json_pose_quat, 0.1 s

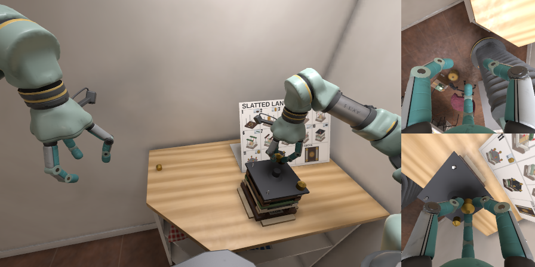R 397 -419 191, 0 0 -100, 12 -99 0, 19, tips 0 -18 146, 15 8 146, -15 9 146. L 451 108 315, 0 0 -100, 0 -100 0, 63, tips 0 40 147, 35 -20 147, -35 -20 147. Base. Camera 107 -33 605, 74 -29 -61, -36 -93 0
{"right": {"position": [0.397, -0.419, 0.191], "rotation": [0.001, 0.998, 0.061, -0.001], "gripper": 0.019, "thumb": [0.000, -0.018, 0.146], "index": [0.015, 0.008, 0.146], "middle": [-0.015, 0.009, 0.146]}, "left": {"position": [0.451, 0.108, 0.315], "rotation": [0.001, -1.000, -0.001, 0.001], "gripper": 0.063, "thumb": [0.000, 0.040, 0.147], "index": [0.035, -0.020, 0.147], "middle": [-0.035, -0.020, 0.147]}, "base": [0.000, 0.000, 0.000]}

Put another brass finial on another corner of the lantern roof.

{"right": {"position": [0.418, -0.386, 0.190], "rotation": [0.000, 0.970, 0.242, -0.001], "gripper": 0.005, "thumb": [0.000, -0.011, 0.143], "index": [0.008, 0.003, 0.142], "middle": [-0.007, 0.005, 0.142]}, "left": {"position": [0.451, 0.108, 0.316], "gripper": 0.064, "thumb": [0.000, 0.041, 0.147]}}
